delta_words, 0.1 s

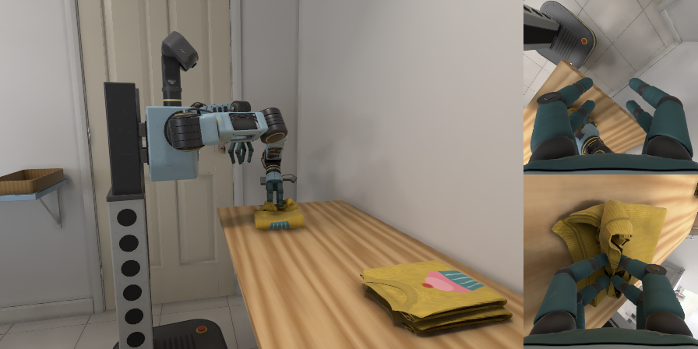R 50 320 1190, 3 74 -67, 4 -67 -74, 1, tips 18 -10 128, 19 8 128, -19 7 129, -19 -9 128. L -90 179 1428, 0 100 0, 53 0 85, 47, tips 18 32 131, 19 -32 131, -19 -32 131, -19 31 131. Base. Camera 1140, 0 17 99, 100 0 0

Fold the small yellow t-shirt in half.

R down 1 away 1 tipaway 1 close 1t501517491i500472481m500471480r500529481 L right 0 tipaway 0 open 1t500499500i500500500m500500500r500500500 B500500500
